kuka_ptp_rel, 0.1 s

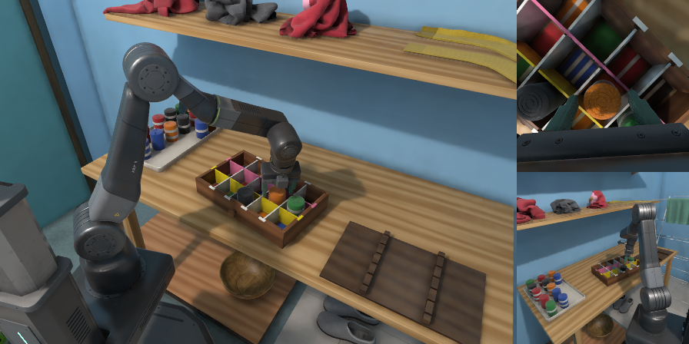R joints 51 34 81 16 62 -79, 375 -408 82, 24 9 -97, 35 -94 0, 74. Torso joints 322. Base. Camera -441 -540 768, 78 19 -60, 24 -97 1

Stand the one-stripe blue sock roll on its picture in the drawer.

PTP_REL {A1 0.00, A2 -0.62, A3 -0.37, A4 -0.15, A5 0.95, A6 0.32}
